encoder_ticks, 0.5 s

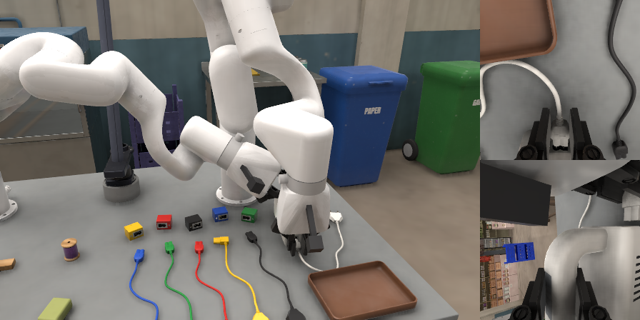R joints 75 56 12 86 36 -29 45, 256 425 115, 33 82 -48, -2 -50 -87, 27. L joints -83 -10 70 155 13 36 -27, 362 417 46, -12 1 -99, -5 -100 0, 19. Camera 987 201 525, -91 13 -40, 15 99 0
2896,2680,2189,3027,2457,1719,2564,27,1104,1937,2849,3809,2192,2453,1742,19

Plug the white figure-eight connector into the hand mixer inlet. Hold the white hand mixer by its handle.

2897,2680,2186,3026,2461,1723,2563,0,1098,1898,2861,3820,2256,2470,1688,0
